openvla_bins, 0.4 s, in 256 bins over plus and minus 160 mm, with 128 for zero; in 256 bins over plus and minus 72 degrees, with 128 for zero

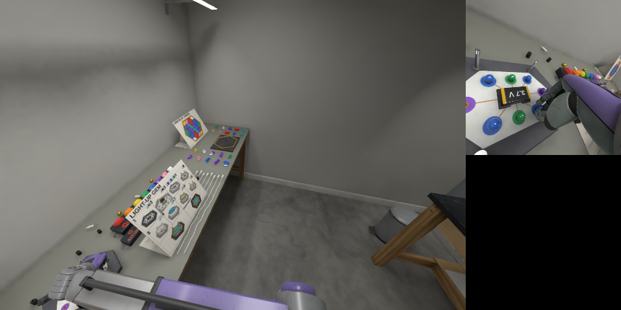R -574 505 665, -1 82 57, -50 -50 71, 3, tips 15 38 122, 24 57 122, 6 55 122, -8 29 65, -17 31 57. Base. Camera 1703, 0 -82 -57

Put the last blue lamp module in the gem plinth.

128 128 128 128 129 128 7 127 112 134 130 137 131 129 136 132 128 128 129 128 128 127 128 128 128
